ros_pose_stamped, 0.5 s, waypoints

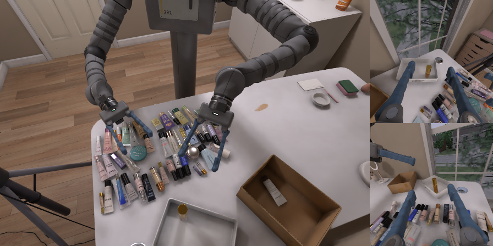R 697 -27 224, 60 77 -21, 79 -62 0, 91. L 754 198 285, 84 -22 -50, -26 -97 0, 91. Camera 1012 218 818, -57 -13 -81, -20 98 -2
right_pose: {position: {x: 0.6968, y: -0.0266, z: 0.2236}, orientation: {x: -0.699, y: -0.339, z: -0.566, w: 0.277}}
right_gripper: {position: 0.0911}
left_pose: {position: {x: 0.7544, y: 0.1981, z: 0.2852}, orientation: {x: 0.858, y: -0.113, z: 0.497, w: 0.065}}
left_gripper: {position: 0.0905}

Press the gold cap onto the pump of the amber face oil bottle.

finished: true
